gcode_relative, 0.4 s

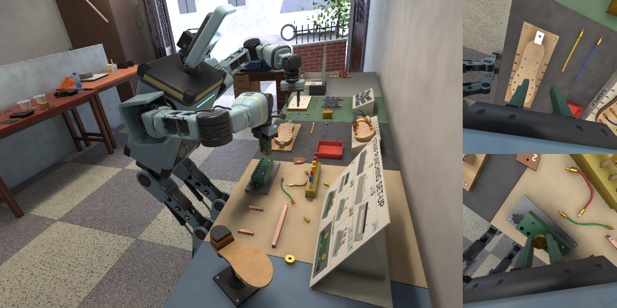R 438 -59 898, 0 1 -100, 82 -57 -1, 26. L 474 348 953, 0 1 -100, 99 13 0, 43. Base. Camera 732 -1025 1443, -37 80 -47, 93 36 -12

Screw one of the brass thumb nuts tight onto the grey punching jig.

T1 G91 G1 X4.1 Y24.4 Z-10.3 A0.3 B-0.2 C7.9 S20.4
